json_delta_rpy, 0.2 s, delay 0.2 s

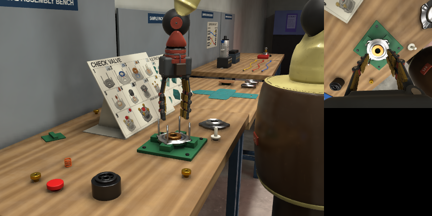R 464 7 116, 2 -2 -100, -90 -43 -1, 60. Base. Camera 424 967 390, 8 -96 -26, -100 -8 0

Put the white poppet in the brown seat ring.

{"arm": {"position": {"x": -17.8, "y": -1.5, "z": 1.6}, "rotation": {"roll": -7.6, "pitch": -4.8, "yaw": 0.3}}}
